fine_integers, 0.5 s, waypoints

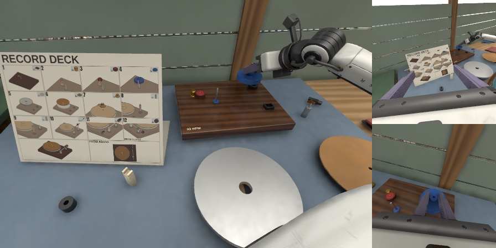R 563 -510 144, 80 -14 -58, -18 -98 0, 29. L 328 280 348, 65 -67 -35, -71 -70 3, 128. Base. Head -26 44. Camera 144 -37 431, 65 -32 -69, -44 -90 0
56349,-51049,14446,27120,-2484,14004,2912,32803,27984,34807,20914,-8475,14340,12800,0,0,0,-4601,7612

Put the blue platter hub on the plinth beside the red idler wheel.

56398,-37217,15735,28049,138,14517,0,32791,27994,34805,20910,-8477,14344,12800,0,-4,0,-4601,7612
